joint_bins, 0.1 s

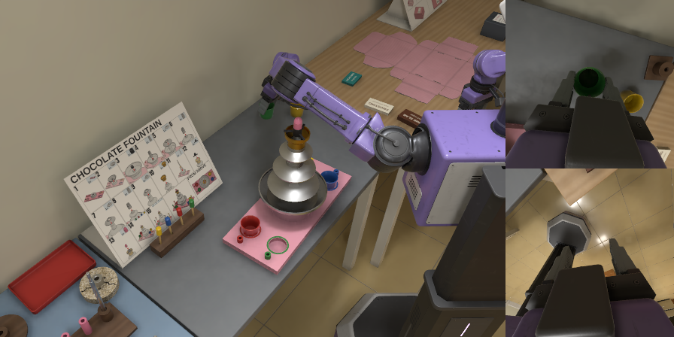R joints 130 36 52 120 -44 -78 62, 410 -119 171, 0 0 -100, 48 -88 0, 72. L joints 123 53 27 78 -65 -63 89, 588 518 99, 21 28 -94, 81 -59 0, 54. Torso joints 743. Base. Camera -751 581 1116, 71 -1 -71, -1 -100 0

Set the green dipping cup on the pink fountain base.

128 128 128 128 128 128 128 194 146 135 123 139 128 116 133 119 127 128 128 128
